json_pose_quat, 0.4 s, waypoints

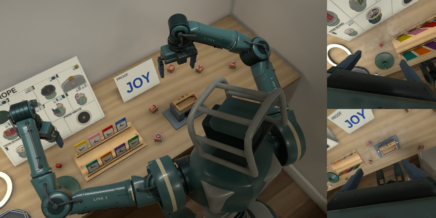R 416 17 314, 0 0 -100, 0 -100 0, 110. L 374 551 193, 0 -1 -100, -46 -89 1, 110. Base. Camera -296 340 1242, 51 -19 -84, -37 -93 -1
{"right": {"position": [0.416, 0.017, 0.314], "rotation": [0.000, 1.000, 0.000, 0.000], "gripper": 0.110}, "left": {"position": [0.374, 0.551, 0.193], "rotation": [0.005, 0.972, -0.234, 0.003], "gripper": 0.110}, "base": [0.000, 0.000, 0.000]}

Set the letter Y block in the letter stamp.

{"right": {"position": [0.423, 0.001, 0.304], "rotation": [0.000, 0.999, -0.048, 0.000], "gripper": 0.070}, "left": {"position": [0.374, 0.551, 0.174], "gripper": 0.070}}
